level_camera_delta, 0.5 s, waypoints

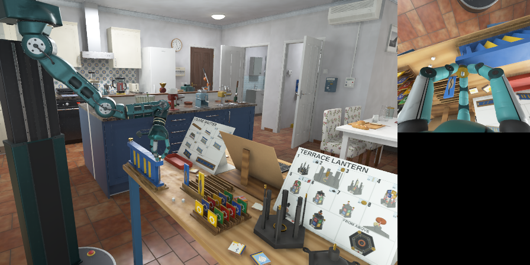R -191 413 1113, 0 100 0, 17 0 98, 19, tips 0 -21 153, 15 8 151, -14 8 152. Base. Camera 589, 0 25 97, 100 -2 0

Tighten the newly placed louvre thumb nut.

R500500499500437500506t500497500i503501500m498502500 B500500500
